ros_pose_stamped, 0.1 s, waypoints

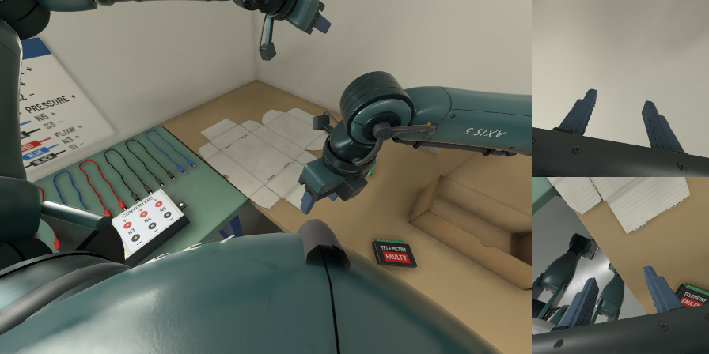R 313 -44 142, 1 5 -100, 67 -75 -3, 60. L 643 40 368, 82 -45 -35, 54 80 25, 60. Base. Head 14 52. Camera 103 18 460, 60 15 -78, 24 -97 0
right_pose: {position: {x: 0.3131, y: -0.0444, z: 0.1421}, orientation: {x: -0.934, y: -0.356, z: -0.014, w: 0.021}}
right_gripper: {position: 0.0597}
left_pose: {position: {x: 0.6427, y: 0.0402, z: 0.3683}, orientation: {x: 0.306, y: 0.764, z: -0.065, w: 0.564}}
left_gripper: {position: 0.0596}
base: {forward: 0.0000, left: 0.0000, turn_left: 0.000}
head: {pan: 0.242, tilt: 0.900}

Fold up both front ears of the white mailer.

right_pose: {position: {x: 0.3268, y: 0.0013, z: 0.1343}, orientation: {x: -0.988, y: -0.151, z: -0.008, w: 0.030}}
left_pose: {position: {x: 0.6438, y: 0.0450, z: 0.3821}, orientation: {x: 0.428, y: 0.625, z: -0.022, w: 0.652}}
base: {forward: 0.0003, left: 0.0000, turn_left: 0.001}
head: {pan: 0.248, tilt: 0.899}
